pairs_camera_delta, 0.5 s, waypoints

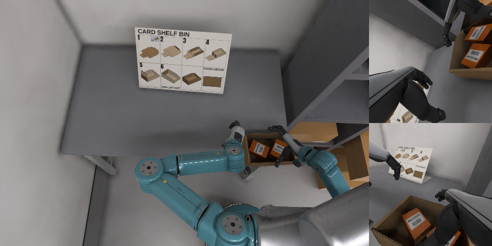R 371 103 1123, -57 32 76, -5 -93 35, 96, tips 15 -33 109, 21 127 110, 4 128 111. L 184 57 1089, -23 9 97, -49 85 -19, 66, tips 15 -6 124, 21 -87 126, 4 -87 126. Base. Camera 1167, -1 -37 -93

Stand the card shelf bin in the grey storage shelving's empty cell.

R: position x=+0 y=+7 z=+19 rotation rx=+0.0 ry=+0.0 rz=+0.1 index index_x=+0 index_y=+0 index_z=+1 middle middle_x=+0 middle_y=+0 middle_z=+0 | L: position x=+0 y=+1 z=+0 rotation rx=+0.0 ry=-0.2 rz=-0.5 grip=+1 thumb thumb_x=+0 thumb_y=+1 thumb_z=+0 index index_x=+0 index_y=+0 index_z=+0 middle middle_x=+0 middle_y=+1 middle_z=+0 | base forward=+0 left=+0 turn_left=+0.0
